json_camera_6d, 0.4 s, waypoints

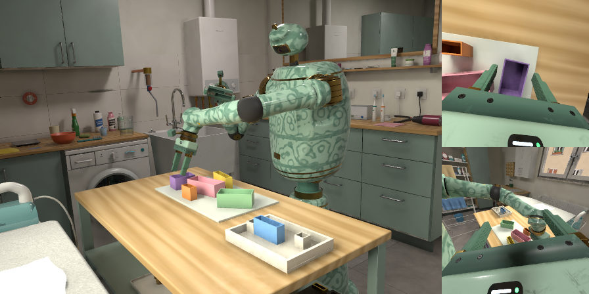R -6 -220 1521, -2 26 -97, -97 -24 -5, 110. L -164 91 1389, -28 96 0, -51 -15 85, 74. Base. Camera 425, -5 -98 -19
{"right": {"position": [-0.006, -0.220, 1.521], "rotation": [0.249, -0.934, -0.257, -0.968, -0.245, -0.048], "gripper": 0.110}, "left": {"position": [-0.164, 0.091, 1.389], "rotation": [-0.816, -0.239, -0.527, -0.506, -0.145, 0.850], "gripper": 0.074}, "base": [0.000, 0.000, 0.000]}

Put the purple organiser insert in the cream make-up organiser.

{"right": {"position": [-0.006, -0.220, 1.521], "rotation": [0.249, -0.934, -0.257, -0.968, -0.245, -0.048], "gripper": 0.110}, "left": {"position": [-0.163, 0.122, 1.395], "rotation": [-0.815, -0.240, -0.527, -0.507, -0.146, 0.850], "gripper": 0.074}, "base": [0.000, 0.000, 0.000]}
